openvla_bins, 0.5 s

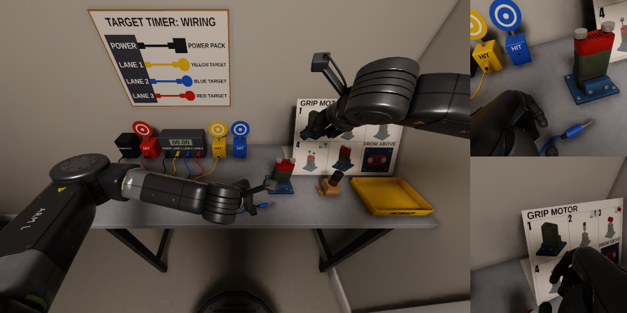R 205 -66 445, -33 43 84, 70 -48 53, 15, tips 17 26 106, 17 68 108, 7 43 74, -10 41 66, -21 39 59. L 59 152 512, 42 68 60, 9 63 -77, 15, tips 17 -26 107, 17 -68 108, 7 -43 74, -10 -40 66, -21 -39 60. Base. Head 0 38. Camera 502, 0 -74 -67

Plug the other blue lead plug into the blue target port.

128 128 128 128 128 128 40 128 128 128 128 128 128 128 128 128 128 128 128 128 128 128 144 135 142 128 118 119 40 128 128 128 128 128 128 128 128 128 128 128 128 128 128 128 128 128 128 128 128
